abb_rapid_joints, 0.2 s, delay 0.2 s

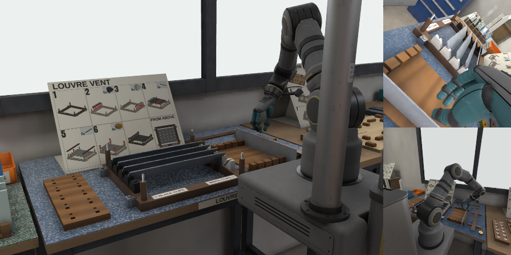R joints 14 36 -20 93 42 81 -141, 429 -115 94, 0 1 -100, -1 100 1, 12, tips 13 27 104, 20 52 105, 6 52 105. Torso joints 522. Base. Camera -467 687 421, 83 -49 -26, -51 -86 -1
MoveAbsJ [14.5,35.7,-20.1,92.9,42.3,81.4,-141.2], vmax, fine, tool0;
g_MoveTo 12.5;
Set_thumb [12.8,26.8,104.4];
Set_index [20.1,51.9,105.4];
Set_middle [5.9,51.8,104.9];
Set_torso [522.3];
Set_base [0.0,0.0,0.0];

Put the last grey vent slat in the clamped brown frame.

MoveAbsJ [14.8,36.5,-20.0,92.8,42.5,80.6,-141.6], vmax, fine, tool0;
Set_thumb [12.9,27.3,104.4];
Set_index [20.1,52.0,105.4];
Set_middle [5.8,51.8,104.8];
Set_base [0.0,-0.1,0.0];
